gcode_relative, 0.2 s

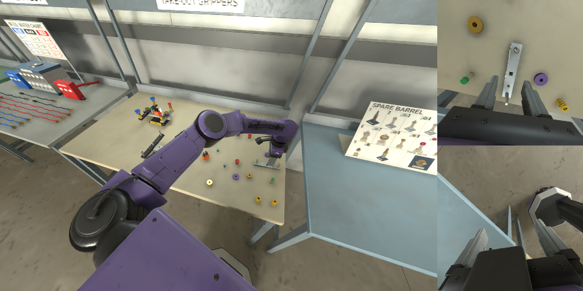R 351 -430 221, 0 0 -100, -97 25 0, 94. L 627 74 69, 0 1 -100, 93 36 0, 46. Base. Head 34 48. Camera 115 44 668, 55 37 -75, 56 -83 0

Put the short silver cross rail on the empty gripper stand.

T2 G91 G1 X0.4 Y-0.2 Z0.0
